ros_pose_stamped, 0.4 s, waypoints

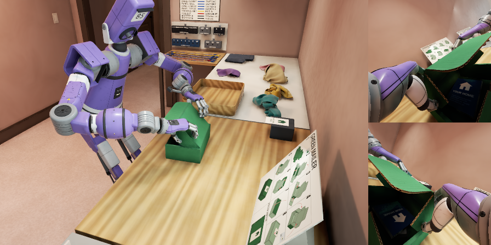R 538 -116 122, 15 45 -88, 62 65 44, 50, tips 15 15 125, 21 79 125, 4 80 125, -12 80 122. L 479 91 120, 37 -31 -88, -87 22 -44, 50, tips 15 -14 124, 21 -79 125, 4 -79 125, -13 -80 121. Base. Camera 1036 -959 701, -46 76 -46, 86 51 -1
right_pose: {position: {x: 0.5380, y: -0.1163, z: 0.1216}, orientation: {x: -0.340, y: -0.908, z: -0.244, w: 0.010}}
right_gripper: {position: 0.0496}
right_thumb: {thumb_x: 0.0147, thumb_y: 0.0146, thumb_z: 0.1246}
right_index: {index_x: 0.0207, index_y: 0.0785, index_z: 0.1253}
right_middle: {middle_x: 0.0042, middle_y: 0.0798, middle_z: 0.1250}
right_ring: {ring_x: -0.0123, ring_y: 0.0801, ring_z: 0.1218}
left_pose: {position: {x: 0.4795, y: 0.0907, z: 0.1205}, orientation: {x: -0.576, y: 0.779, z: -0.239, w: 0.057}}
left_gripper: {position: 0.0505}
left_thumb: {thumb_x: 0.0150, thumb_y: -0.0139, thumb_z: 0.1242}
left_index: {index_x: 0.0212, index_y: -0.0792, index_z: 0.1255}
left_middle: {middle_x: 0.0042, middle_y: -0.0795, middle_z: 0.1252}
left_ring: {ring_x: -0.0129, ring_y: -0.0798, ring_z: 0.1215}
base: {forward: 0.0000, left: 0.0000, turn_left: 0.000}

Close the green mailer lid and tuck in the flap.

right_pose: {position: {x: 0.5401, y: -0.1339, z: 0.2048}, orientation: {x: -0.378, y: -0.916, z: -0.136, w: 0.003}}
right_gripper: {position: 0.0797}
right_thumb: {thumb_x: 0.0158, thumb_y: -0.0009, thumb_z: 0.1241}
right_index: {index_x: 0.0207, index_y: 0.0936, index_z: 0.1253}
right_middle: {middle_x: 0.0042, middle_y: 0.0945, middle_z: 0.1252}
right_ring: {ring_x: -0.0123, ring_y: 0.0949, ring_z: 0.1218}
left_pose: {position: {x: 0.4910, y: 0.0962, z: 0.1063}, orientation: {x: -0.580, y: 0.777, z: -0.239, w: 0.059}}
left_gripper: {position: 0.0452}
left_thumb: {thumb_x: 0.0158, thumb_y: -0.0159, thumb_z: 0.1240}
left_index: {index_x: 0.0205, index_y: -0.0740, index_z: 0.1253}
left_middle: {middle_x: 0.0042, middle_y: -0.0798, middle_z: 0.1259}
left_ring: {ring_x: -0.0128, ring_y: -0.0799, ring_z: 0.1214}
base: {forward: 0.0000, left: -0.0001, turn_left: 0.000}
